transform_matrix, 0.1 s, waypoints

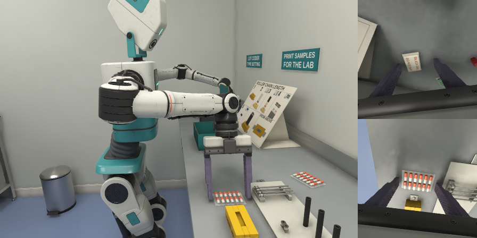R 362 -482 18, -1 -24 -97, 100 -3 0, 96. L 636 393 20, 38 27 -88, -58 81 0, 87. Base. Camera 212 -1045 389, 3 97 -24, 100 -4 -4
right matrix: 0.028 1.000 -0.009 0.362 0.970 -0.029 -0.241 -0.482 -0.241 -0.002 -0.970 0.018; gripper: 0.096
left matrix: -0.720 -0.581 0.380 0.636 -0.512 0.814 0.275 0.393 -0.469 0.003 -0.883 0.020; gripper: 0.087
base: 0.000 0.000 0.000

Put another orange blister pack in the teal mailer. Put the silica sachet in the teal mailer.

right matrix: 0.028 1.000 -0.007 0.361 0.970 -0.029 -0.241 -0.482 -0.241 0.000 -0.971 0.016
left matrix: -0.724 -0.573 0.383 0.636 -0.505 0.819 0.271 0.393 -0.470 0.003 -0.883 0.018; gripper: 0.088
